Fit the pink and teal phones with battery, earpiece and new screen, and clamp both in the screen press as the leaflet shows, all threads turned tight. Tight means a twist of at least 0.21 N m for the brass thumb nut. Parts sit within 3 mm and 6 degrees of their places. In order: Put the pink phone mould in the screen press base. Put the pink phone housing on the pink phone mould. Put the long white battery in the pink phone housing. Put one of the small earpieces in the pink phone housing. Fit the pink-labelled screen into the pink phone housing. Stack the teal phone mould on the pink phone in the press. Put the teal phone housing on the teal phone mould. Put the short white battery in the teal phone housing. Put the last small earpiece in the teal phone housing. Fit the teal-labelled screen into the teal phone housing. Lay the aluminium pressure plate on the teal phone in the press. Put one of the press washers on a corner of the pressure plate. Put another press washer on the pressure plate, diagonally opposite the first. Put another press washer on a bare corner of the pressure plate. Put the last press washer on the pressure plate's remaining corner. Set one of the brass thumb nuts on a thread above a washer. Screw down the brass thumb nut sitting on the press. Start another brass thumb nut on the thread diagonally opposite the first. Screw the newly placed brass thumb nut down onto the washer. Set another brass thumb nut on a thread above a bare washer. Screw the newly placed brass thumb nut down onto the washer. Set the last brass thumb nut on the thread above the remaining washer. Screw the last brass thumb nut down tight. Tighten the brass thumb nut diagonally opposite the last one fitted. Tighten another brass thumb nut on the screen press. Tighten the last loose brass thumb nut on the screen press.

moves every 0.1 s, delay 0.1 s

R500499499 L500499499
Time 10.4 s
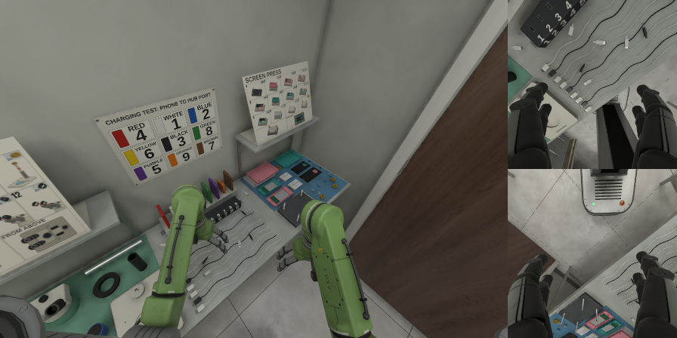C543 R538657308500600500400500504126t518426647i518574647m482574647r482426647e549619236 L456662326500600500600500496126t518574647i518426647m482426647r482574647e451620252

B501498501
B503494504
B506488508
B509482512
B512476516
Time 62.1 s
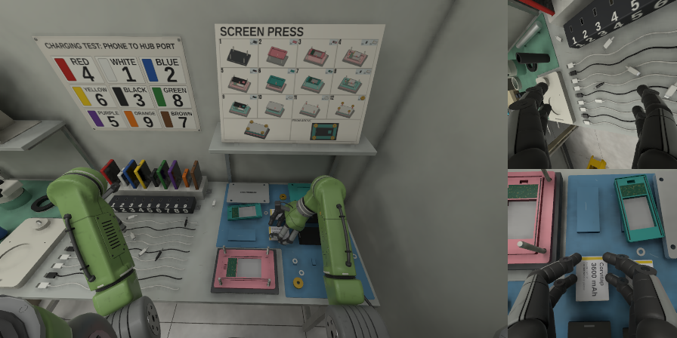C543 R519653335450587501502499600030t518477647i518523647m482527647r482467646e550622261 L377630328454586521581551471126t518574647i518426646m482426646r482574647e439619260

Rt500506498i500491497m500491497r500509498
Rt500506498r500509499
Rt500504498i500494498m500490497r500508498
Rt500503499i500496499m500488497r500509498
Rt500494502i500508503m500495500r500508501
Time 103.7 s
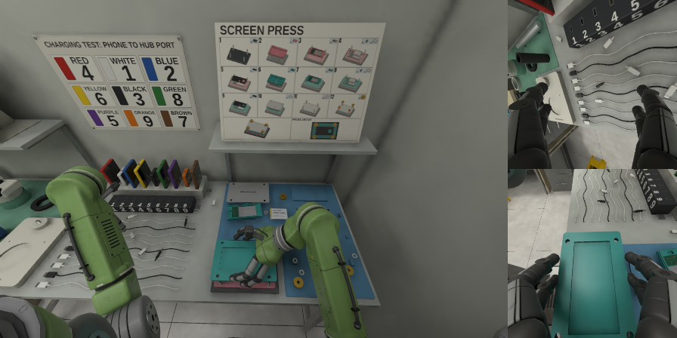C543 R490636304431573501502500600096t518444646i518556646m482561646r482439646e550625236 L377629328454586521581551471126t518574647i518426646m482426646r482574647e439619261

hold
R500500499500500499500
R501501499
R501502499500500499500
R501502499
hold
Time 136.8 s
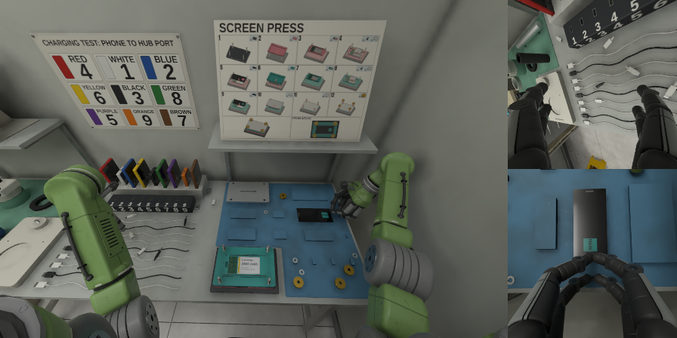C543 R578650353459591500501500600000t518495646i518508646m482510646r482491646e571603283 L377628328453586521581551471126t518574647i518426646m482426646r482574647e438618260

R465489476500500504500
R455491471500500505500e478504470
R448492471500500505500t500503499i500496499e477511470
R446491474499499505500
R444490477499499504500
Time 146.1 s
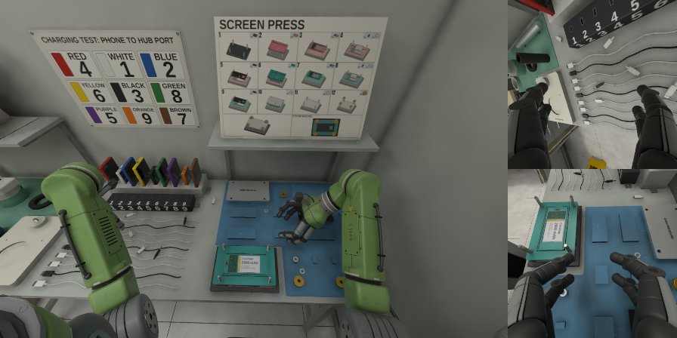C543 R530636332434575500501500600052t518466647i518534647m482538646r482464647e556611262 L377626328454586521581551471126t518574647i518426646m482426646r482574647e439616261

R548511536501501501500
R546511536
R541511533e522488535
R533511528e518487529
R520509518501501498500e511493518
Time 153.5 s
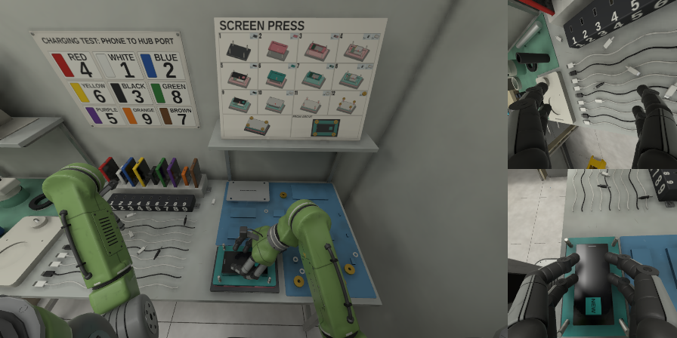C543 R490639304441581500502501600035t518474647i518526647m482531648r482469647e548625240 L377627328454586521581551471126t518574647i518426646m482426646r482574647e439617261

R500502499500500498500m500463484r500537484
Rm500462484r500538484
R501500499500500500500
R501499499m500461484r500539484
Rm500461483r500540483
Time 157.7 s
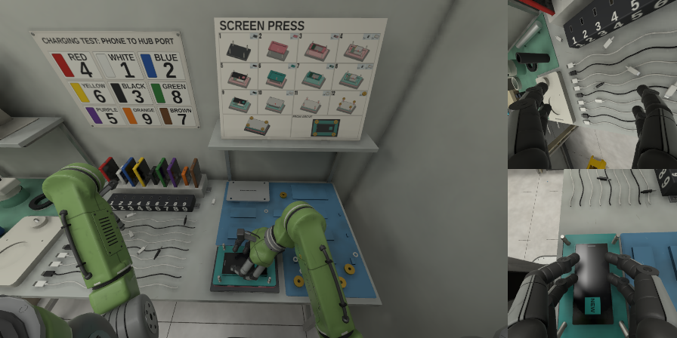C543 R489641305441581502502499600035t518474647i518526647m482530648r482469648e549628240 L377626328454586521581551471126t518574647i518426646m482426646r482574647e439617261

R501501499
hold
Re500506501
hold
Rm500460482
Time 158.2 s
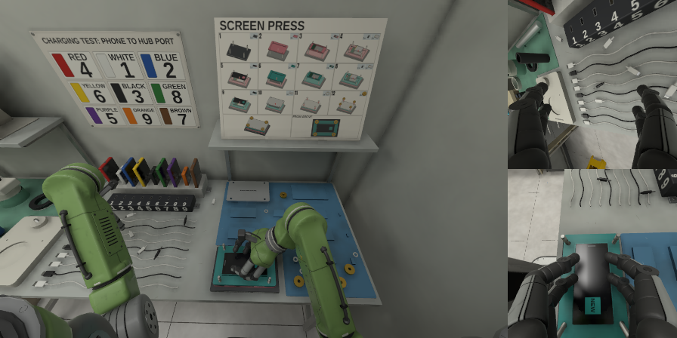C543 R490642305441581502502499600035t518474647i518526647m482530648r482469648e549629240 L377627328454586521581551471126t518574647i518426646m482426646r482574647e439617261

Rm500483495r500518495
Rm500508500r500492500
Rm500509500r500491500
Rm500510501r500490501
Rm500507500r500490500
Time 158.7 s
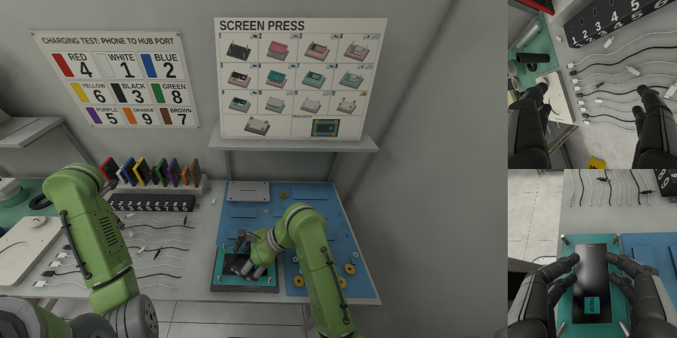C543 R490642305441581502502499600035t518474647i518526647m482537648r482466647e549629240 L377627328454586521581551471126t518574647i518426646m482426646r482574647e439617261

Rm500501500r500490501
Rm500498500
hold
Rm500498499r500502499
Rr500504499
Rm500500499r500504499
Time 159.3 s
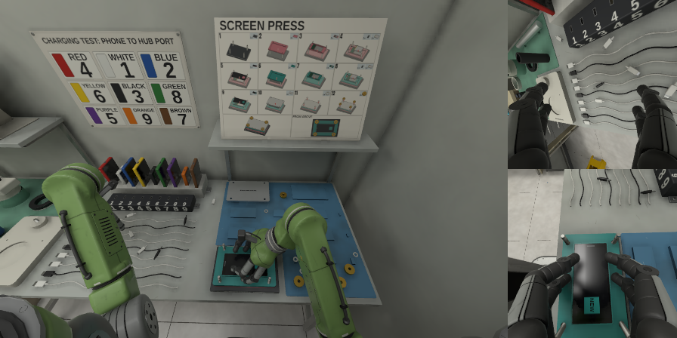C543 R490642304441581502502499600035t518474647i518526647m482537648r482458648e549629240 L377626328454586521581551471126t518574647i518426646m482426646r482574647e439617261

Rr500503499
hold
R501498499t500493500i500507500m500495500r500507500
R501494501t500488500i500512500m500501500r500501500
R501490506501500501500t500483500i500517500m500507500r500494500
R501486519501500503500t500482500i500518500m500514500r500486500
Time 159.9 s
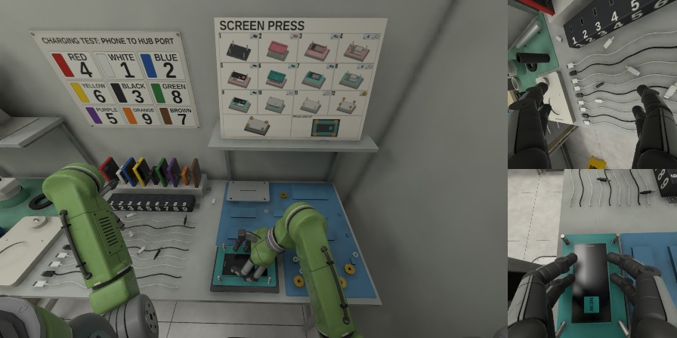C543 R490640305441581502502499600051t518466647i518533647m482536647r482464647e548628241 L377626328454586521581551471126t518574647i518426646m482426646r482574647e439617261

R502487533500500505500t500482500i500519500m500517500r500482500e493494530
R503493545500500506500t500482500i500519500m500518500r500481500e493498540 Le500499500
R504501553500500507500t500482499i500519499m500519499r500481499
R504506556500500508500t500486499i500515499m500516499r500485499
R503509555501500507500t500490499m500510499
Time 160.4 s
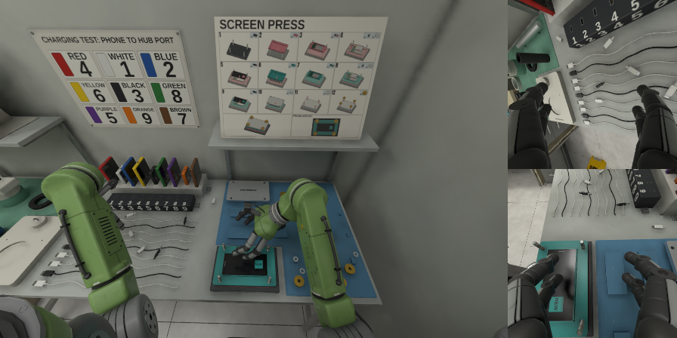C543 R491637326433575501501500600108t518437647i518562647m482562647r482438647e545625261 L377626328454586521581551471126t518574647i518426646m482426646r482574647e439616261

R503512555501501506500t500495500
R502512555501501505500t500499500i500502500
R502511555501501504500
R502509555
R501506556
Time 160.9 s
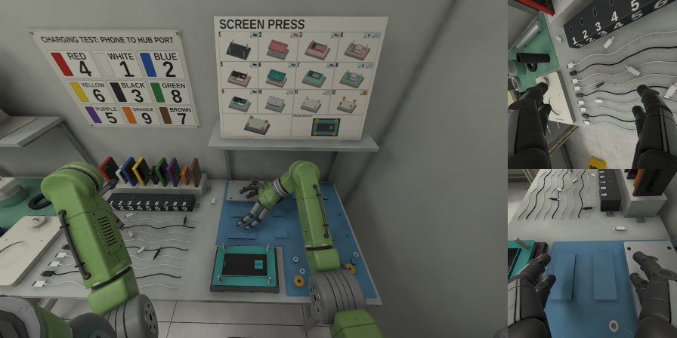C543 R491642356427568500501501600121t518431646i518569646m482568646r482432646e545620285 L377626328454586521581551471126t518574647i518426646m482426646r482574647e439616260

R500503555502502498500
R500503548502501496500
R500503539501501495500
R500505524
R500505510
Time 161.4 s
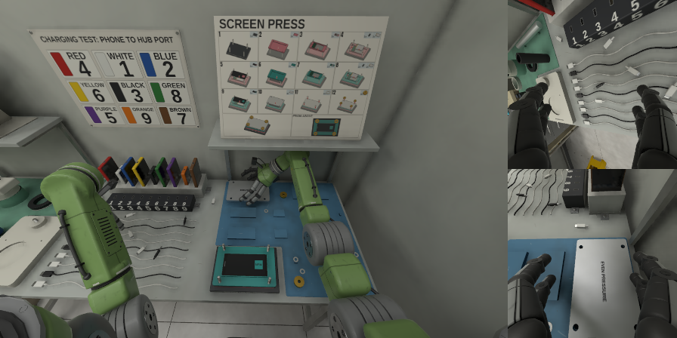C543 R491645380430571499500501600121t518431646i518569646m482568646r482432646e543606305 L377626327454586521581551471126t518574647i518426646m482426646r482574647e439616260

R501505502
R500502500502501499500
hold
hold
R501499499
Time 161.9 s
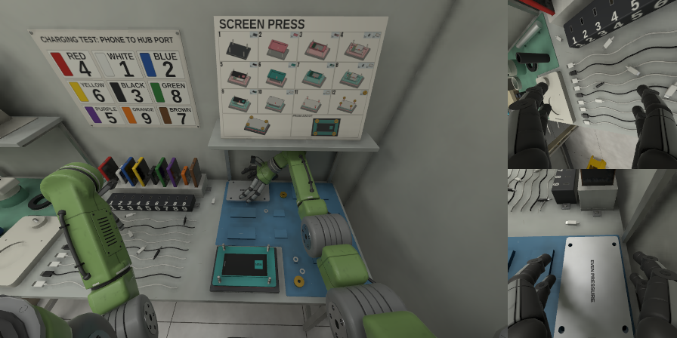C543 R491647382431572501502500600121t518431646i518569646m482568646r482432646e542607305 L377626328454586521581551471126t518574647i518426646m482426646r482574647e439616260

hold
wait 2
R501503499
R501507498
R500509498
R500508499
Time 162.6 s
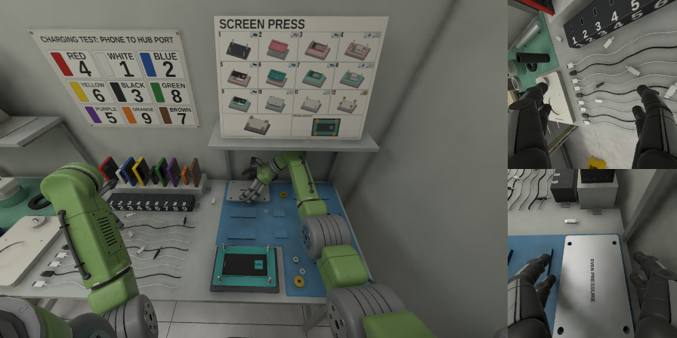C543 R491649382431572502502500600121t518431646i518569646m482568646r482432646e543608304 L377626328454586521581551471126t518574647i518426646m482426646r482574647e439616260

R501504499
hold
hold
hold
Rt500507500i500494500m500494500r500506500
Rt500513500i500488500m500488500r500512500
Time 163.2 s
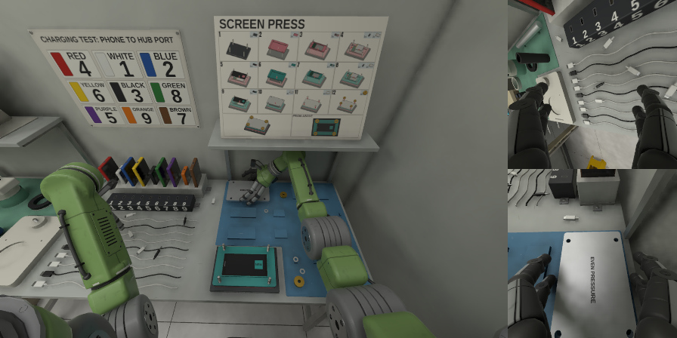C543 R491651382431572502502500600119t518433646i518568646m482567647r482433647e543608304 L377626328454586521581551471126t518574647i518426646m482426646r482574647e439616260

Rt500506502i500493502m500493502r500507502
Rt500515503i500476503m500476503r500524503
Rt500528501i500456499m500454499r500546499
Rt500539496i500443490m500438491r500562491
R500500499499500500500i500457489
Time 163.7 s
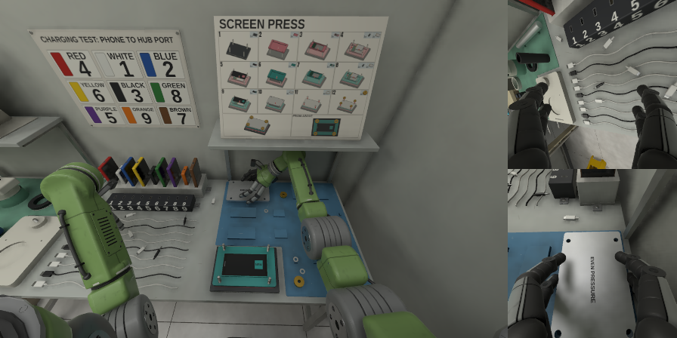C543 R491650382431572502502500600040t518467648i518523647m482561648r482440648e543608304 L377626328454586521581551471126t518574647i518426646m482426646r482574647e439616260

Rt500475499i500533500m500495499r500505499
Rt500467501m500494498
Rm500493498r500507498
Rm500491500r500509499
Rm500489501r500510500
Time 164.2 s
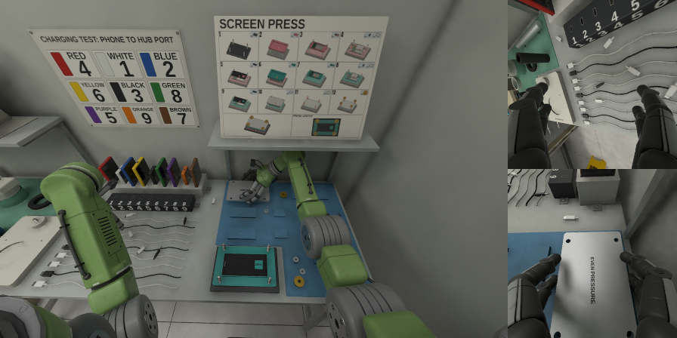C543 R491651382431572501502500600093t518445647i518553647m482562645r482438645e543608304 L377626328454586521581551471126t518574647i518426646m482426646r482574647e439616260

Rm500488501r500511501
Rm500487501r500512501
Rm500486502r500513502
Rm500485502r500514502
Rm500484502r500516502
Rm500483502r500517502
Rm500482502r500518502
R501496498m500481502r500519502
R501493498m500479503r500520502
R501490491500500501500m500478503r500521502
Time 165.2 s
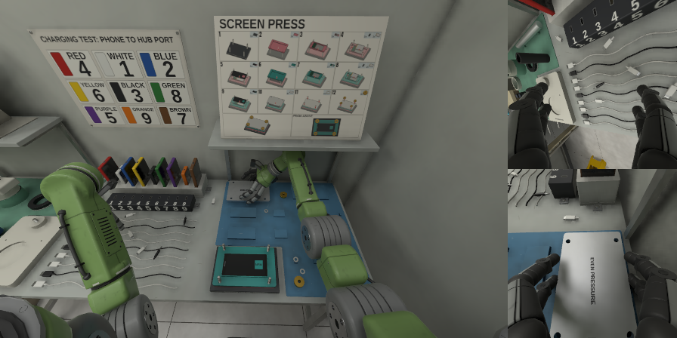C543 R491650382431572501502501600095t518444646i518555647m482561645r482439645e543608304 L377626327454586521581551471126t518574647i518426646m482426646r482574647e439616260

R500487479500500502500m500477502r500522502
R499487463500500503500m500476502r500523502
R498487450500500503500m500475502r500524502
R498486442500500503500m500474502r500525502
R498482440500499502500m500473501r500526502
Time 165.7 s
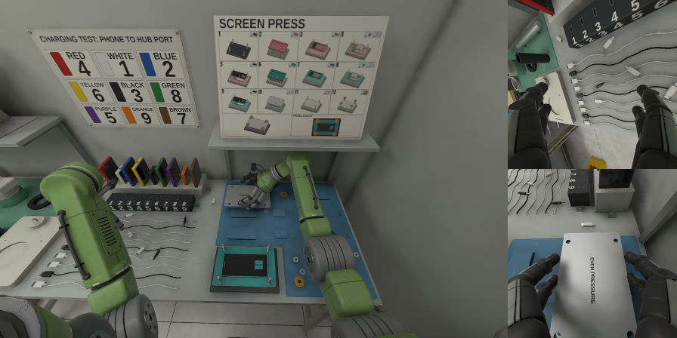C543 R490645365428570502503500600095t518444646i518555647m482561646r482439646e544619286 L377626327454586521581551471126t518574647i518426646m482426646r482574647e439616260

R498478441m500473501r500527502
R498476443499498499500m500472500r500528501
R499476442m500471500r500529501
R500477441498498498500m500470500r500530501
R501481440498498498500m500469500r500531501
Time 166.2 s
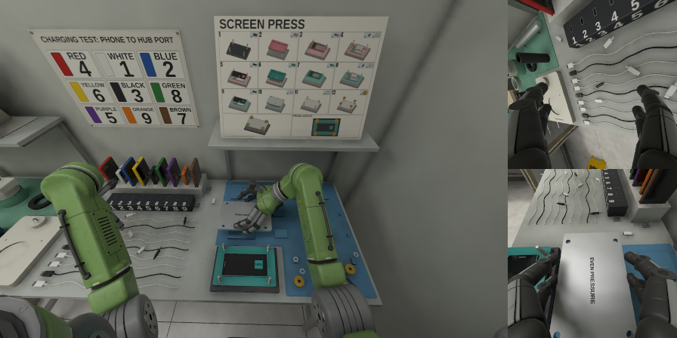C543 R490634335428570503503499600095t518444646i518555647m482561646r482439646e545622262 L377626328454586521581551471126t518574647i518426646m482426646r482574647e439616260

R501486439499499498500r500532501
R502494442499499498500m500468499r500533500
R501501449m500467499r500534500
R501506463m500466499r500535500
R501508480r500536499
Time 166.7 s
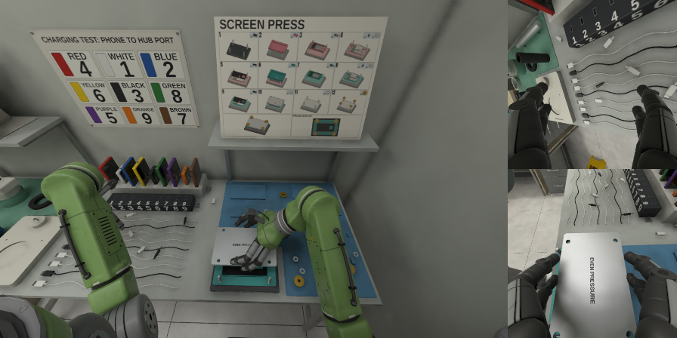C543 R490631308431572502503499600095t518444646i518555647m482560646r482439646e549623239 L377626328454586521581551471126t518574647i518426646m482426646r482574647e439616261

R501506492m500465499r500537499
R500504496m500464499r500538499
Rm500463498r500539498
Rr500540498
Rm500462498r500541498
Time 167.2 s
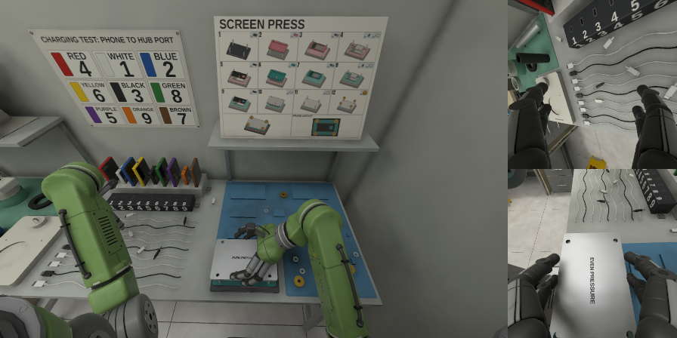C543 R490633304431572501502500600095t518444646i518555647m482560646r482439646e550624237 L377626328454586521581551471126t518574647i518426646m482426646r482574647e439616260

Rm500461498r500542498
hold
Rm500460497r500543497
hold
Rm500459497r500544497
R501499499501500501500
R502501499501500502500m500458497r500545497
R502502499
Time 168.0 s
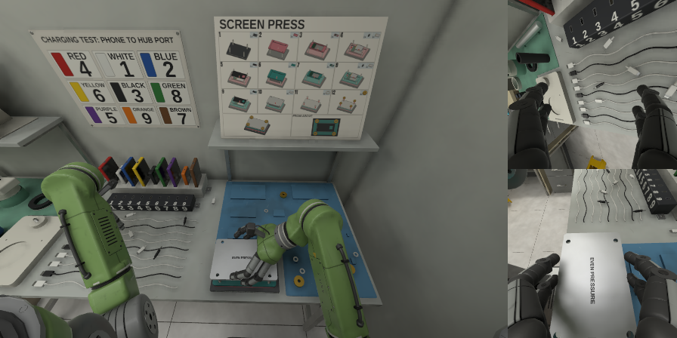C543 R490634304430571501502500600095t518444646i518555647m482560646r482439646e550624236 L377626328454586521581551471126t518574647i518426646m482426646r482574647e439616261

Rm500457497r500546497
R501499499
Rm500456497
hold
Rm500455497
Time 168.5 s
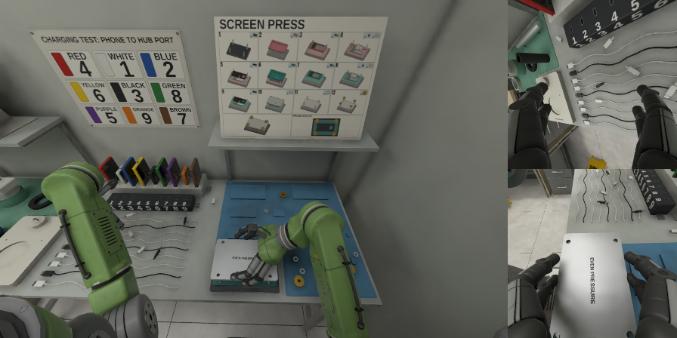C543 R491634304429571501502500600095t518444646i518555647m482560646r482439646e550624236 L377626328454586521581551471126t518574647i518426646m482426646r482574647e439616261

hold
hold
R500499499501500501500
hold
R501500499
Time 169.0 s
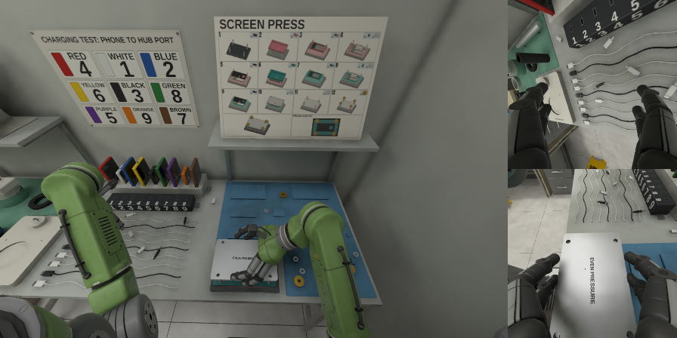C543 R490634304429570502502499600095t518444646i518555647m482560646r482439646e550625235 L377626328454586521581551471126t518574647i518426646m482426646r482574647e439616261

R501501499
R501502499
R501502499
R501503499
R501503499
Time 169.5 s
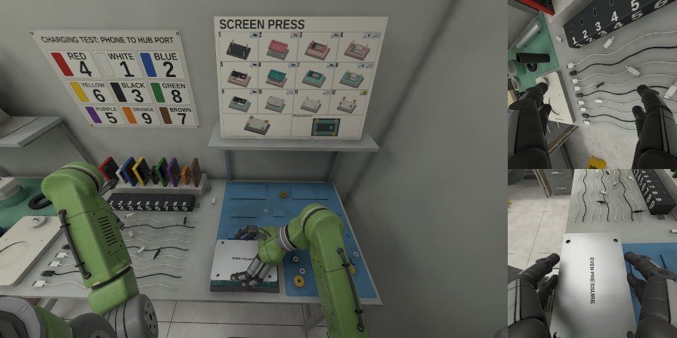C543 R491636304429570502502499600095t518444646i518555647m482560646r482439646e550626235 L377626328454586521581551471126t518574647i518426646m482426646r482574647e439616261

hold
hold
hold
R500502499
R500506499
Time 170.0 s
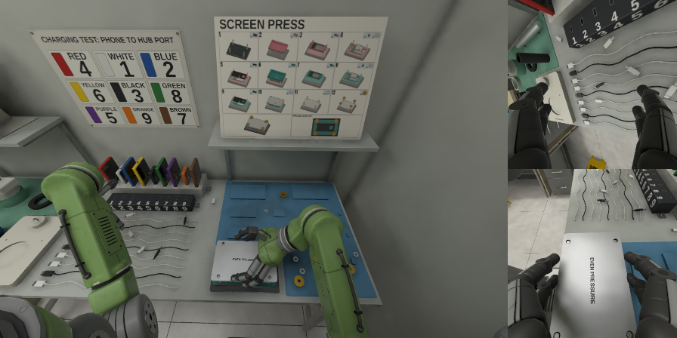C543 R491637304429570502502499600095t518444646i518555647m482560646r482439646e550626235 L377626328454586521581551471126t518574647i518426646m482426646r482574647e439616261

R501509499
R501509498
R501507499
R501505499
hold
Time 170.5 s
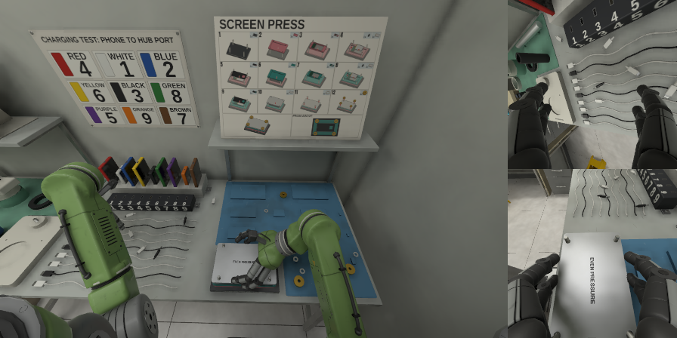C543 R491642304429570502502499600095t518444646i518555647m482560646r482439646e550628233 L377626328454586521581551471126t518574647i518426646m482426646r482574647e439616261

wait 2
Rt500499500i500502500m500497501r500504501
Rt500494501i500506500m500501501r500500501
Rt500488501i500512500m500507501r500493501
Rt500488501i500515500m500510501r500490501
Rt500488499i500513499m500510500r500490500
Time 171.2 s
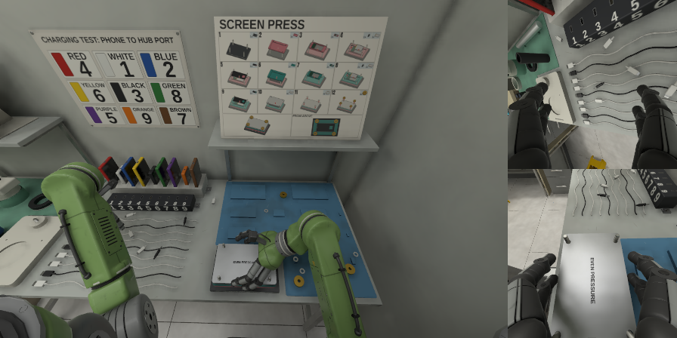C543 R491642304429570502502499600117t518433648i518567647m482568647r482432647e550628234 L377626328454586521581551471126t518574647i518426646m482426646r482574647e439616261

hold
hold
Ri500501500
hold
R500496499t500509500i500494500m500494500r500506500
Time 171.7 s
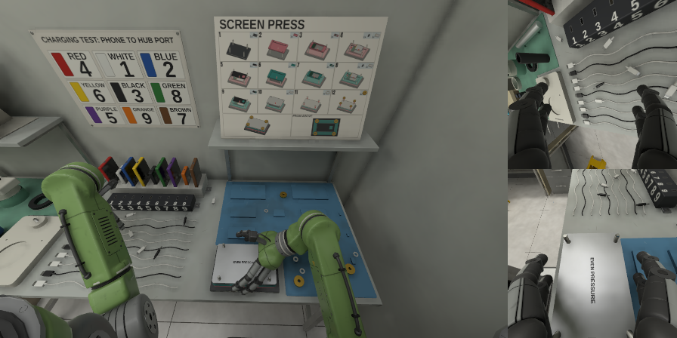C543 R491642304429570502502499600126t518426646i518574646m482574646r482426646e550628233 L377626328454586521581551471126t518574647i518426646m482426646r482574647e439616261

R500489499t500513500i500488500m500488500r500512500
R500485499t500512500i500488500m500488500r500512500
R501485499t500508500i500489500m500489500r500511500
R501487499t500506500i500488500m500489500r500512500
R500491499t500505500i500488500m500489500r500512500
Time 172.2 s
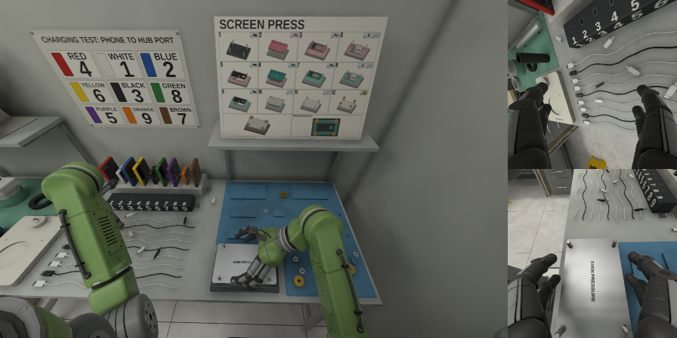C543 R491635304429570502502499600099t518442647i518557647m482557647r482443647e550625235 L377626328454586521581551471126t518574647i518426646m482426646r482574647e439616261

R500495499t500505500i500489500m500489500r500512500
Rt500506500i500488496m500489497r500512496
Rt500507500i500488492m500488493r500512492
Rt500508500i500488487m500488488r500513486
Rt500509497i500488487m500488486r500512487
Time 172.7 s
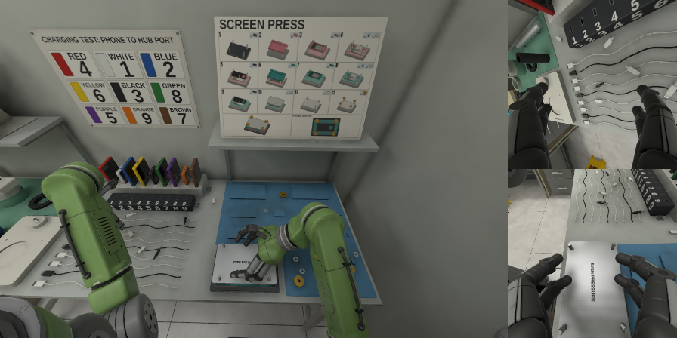C543 R491634304429570502502499600070t518452647i518537639m482538640r482463639e550624235 L377626328454586521581551471126t518574647i518426646m482426646r482574647e439616261

Rt500509493i500489491m500489490r500510491
R501499499t500509490i500489496m500489495r500510496 L501498499
R501494499t500510488i500494499m500490499r500506499e500496501 L501493499e500494500
R500486499t500511490i500495500m500495500r500505500e500488501 L501486499e500487500
R500478499t500510494i500496500m500496500r500504500e500481502 L500478499e499480501
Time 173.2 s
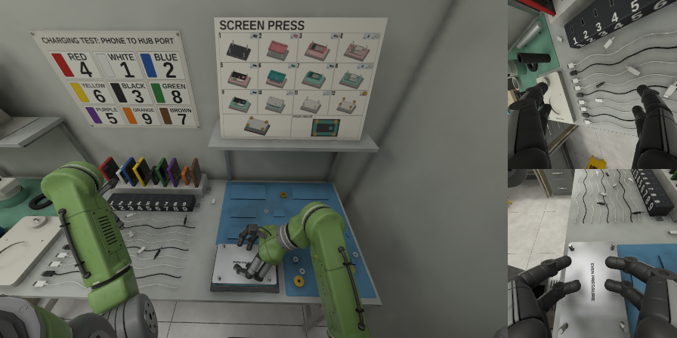C543 R491634304429570502502499600040t518468633i518524631m482523631r482476630e550624236 L377625328454586521581551471126t518574647i518426646m482426646r482574647e439615261

R501474499t500507498e500477502 L500474499e499477501
R501474499t500506499e500476501 L500473499e499476501
R501476499t500506500e500476501 L501475499e500476500
R500477499t500505499i500498499m500497499r500502499e500477500 L501476499e500477500
R500477499t500506498i500493497m500493497r500506497e500477500 L501477499e500478500
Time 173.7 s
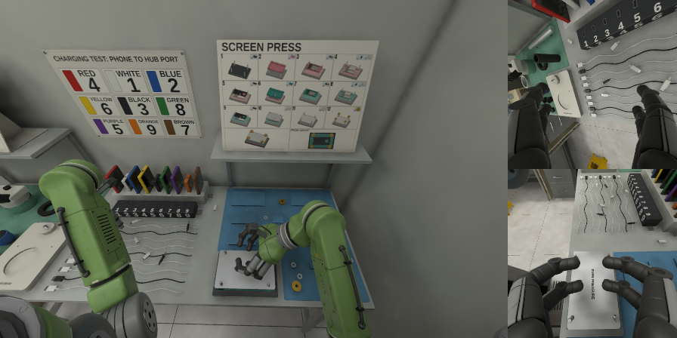C543 R491633304429570502502499600026t518478630i518521630m482521630r482479630e550624236 L377624328454586521581551471126t518574647i518426646m482426646r482574647e438615261

R501478499t500500501i500501500m500501500r500499500e500478500 L500478499e500478500
R501482499t500499501i500502501m500502501r500498501e500480499 L500482498e501480498
R501489499r500497502e500486499 L500488498e501486498
hold
L501499499
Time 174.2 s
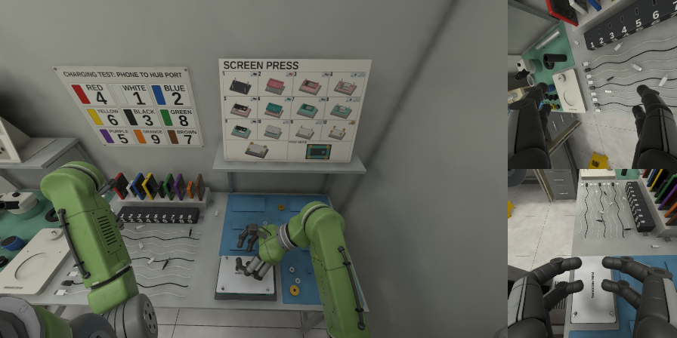C543 R491634304429570502502499600026t518479631i518521630m482520630r482479630e550625236 L377626328454586521581551471126t518574647i518426646m482426646r482574647e439615261

R500499499
hold
hold
B496501498
B484506493
B469511486
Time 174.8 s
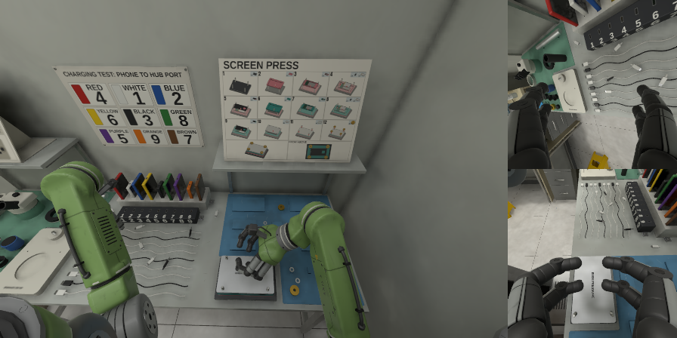C543 R490634304429570502502499600026t518479631i518521630m482520631r482479630e549624233 L377625328454586521581551471126t518574647i518426646m482426646r482574647e438615258

B458516481
L497498492501500499500 B454517479
B457516481
L500501502 B469511486
B485505493
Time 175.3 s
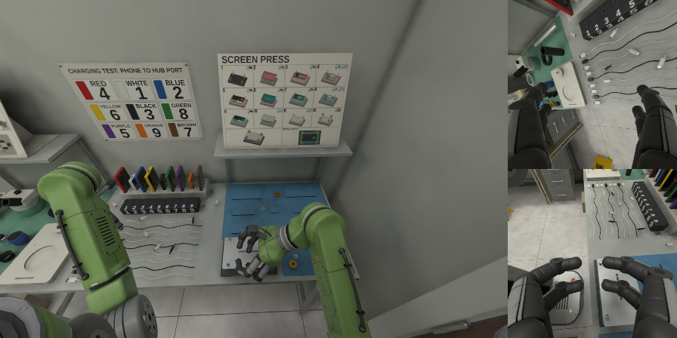C542 R491633305429570502502498600026t518479631i518521630m482520631r482479630e550625237 L377625329454586522582550472126t518574647i518426646m482426646r482574647e439615263

hold
hold
hold
hold
hold
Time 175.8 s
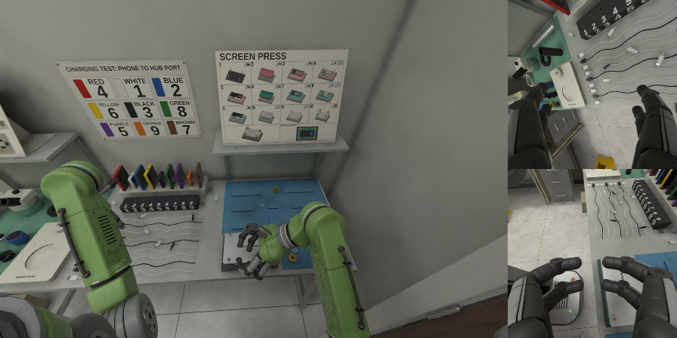C543 R490634304429570502502500600026t518479631i518521630m482520631r482479630e549624234 L377625327454586521581550471126t518574647i518426646m482426646r482574647e438615259

hold
hold
hold
hold
hold
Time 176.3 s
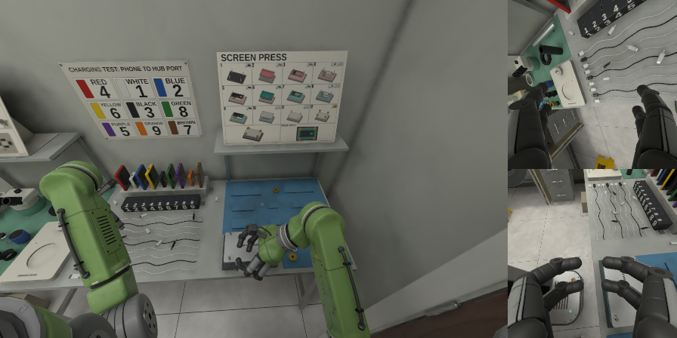C543 R491634304429570502502499600026t518479631i518521630m482520631r482479630e550624236 L377625328454586521582550471126t518574647i518426646m482426646r482574647e439615261

R502496499500501499500
R504494501500504498500
R512499508500511496500
R520506516499519492500
R527515522497525489500
